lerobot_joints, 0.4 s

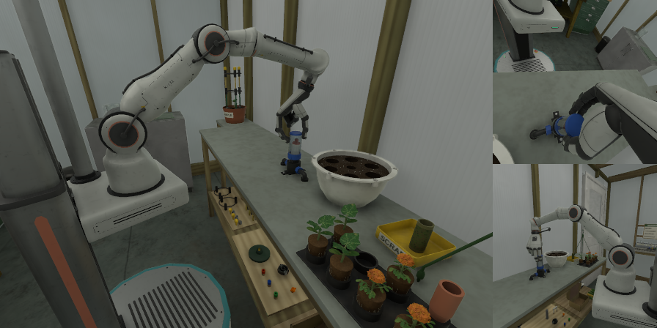R joints 15 45 58 -23 111 -167, 675 -146 167, 10 -29 -95, -41 86 -30, 49, tips 22 31 176, 34 100 178, 10 102 178, -15 61 80, -31 60 72. Torso joints 500. Base. Camera -79 -722 455, 59 70 -41, 76 -65 -2
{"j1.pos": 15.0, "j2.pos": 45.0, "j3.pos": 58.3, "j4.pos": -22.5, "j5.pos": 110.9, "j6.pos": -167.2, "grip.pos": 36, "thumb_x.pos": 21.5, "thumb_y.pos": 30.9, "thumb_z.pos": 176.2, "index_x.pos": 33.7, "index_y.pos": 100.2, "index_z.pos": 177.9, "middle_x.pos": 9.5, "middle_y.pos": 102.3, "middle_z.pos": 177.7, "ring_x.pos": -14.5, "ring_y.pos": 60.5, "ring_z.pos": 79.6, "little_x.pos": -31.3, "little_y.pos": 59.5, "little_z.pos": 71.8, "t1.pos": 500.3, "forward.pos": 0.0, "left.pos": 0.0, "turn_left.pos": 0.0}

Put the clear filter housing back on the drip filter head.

{"j1.pos": 15.1, "j2.pos": 45.3, "j3.pos": 59.1, "j4.pos": -21.8, "j5.pos": 109.4, "j6.pos": -166.8, "grip.pos": 25, "thumb_x.pos": 24.5, "thumb_y.pos": 50.9, "thumb_z.pos": 172.2, "index_x.pos": 31.9, "index_y.pos": 88.4, "index_z.pos": 175.0, "middle_x.pos": 8.5, "middle_y.pos": 90.3, "middle_z.pos": 174.7, "ring_x.pos": -14.8, "ring_y.pos": 60.9, "ring_z.pos": 79.4, "little_x.pos": -30.5, "little_y.pos": 59.0, "little_z.pos": 72.0, "t1.pos": 500.3, "forward.pos": -0.1, "left.pos": 0.1, "turn_left.pos": 0.0}
